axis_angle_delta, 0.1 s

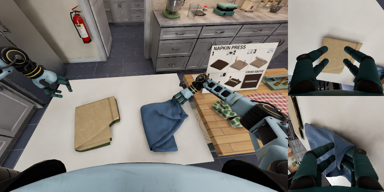R 478 -213 43, -25 64 -73, 27 -68 -68, 1, tips 19 -10 129, 19 6 128, -19 8 129, -19 -8 129. L 456 437 209, 10 -15 -98, 57 -81 18, 38, tips 19 27 131, 19 -27 131, -19 -27 131, -19 27 131. Base. Head 0 54. Camera 126 1 622, 58 0 -81, 0 -100 0

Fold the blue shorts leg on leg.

right position: -0.2 0.1 0.4; rotation: -0.03 -0.88 -0.47 1.1; gripper: 0.0; thumb: 0.0 2.1 -1.2; index: 0.0 -2.9 -2.1; middle: 0.0 -3.0 -2.1; ring: 0.0 3.1 -2.2
left position: 0.0 0.0 0.0; gripper: 3.8; thumb: 0.0 0.0 0.0; index: 0.0 0.0 0.0; middle: 0.0 0.1 0.0; ring: 0.0 0.0 0.0
base: 0.0 0.0 0.0
head: -0.1 0.0
